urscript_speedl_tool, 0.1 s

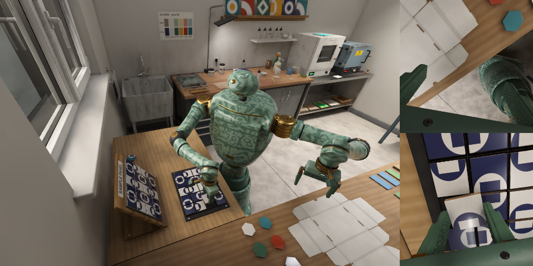R 56 801 544, 0 100 0, -43 0 90, 49. L 481 618 468, 1 100 0, -86 0 51, 110. Base. Camera 847, 1 59 81, 100 -2 0

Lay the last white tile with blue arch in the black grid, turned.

speedl(in_tool([-0.014, -0.024, 0.008, 0.00, 0.00, 0.17]), a=5) # right
rq_move(165) # right
speedl(in_tool([0.000, 0.000, 0.000, 0.00, 0.00, 0.00]), a=5) # left
rq_move(0) # left
set_base([0.000, 0.000, 0.00])
